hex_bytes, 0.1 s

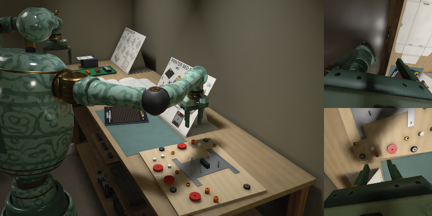R 139 609 1202, 0 100 1, -89 0 -45, 51. L -561 481 1670, 0 100 0, 94 0 34, 110. Base. Camera 720, 0 41 91, 100 -1 0

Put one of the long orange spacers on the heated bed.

8067F489C8008008008A7800800800800800800000800800800
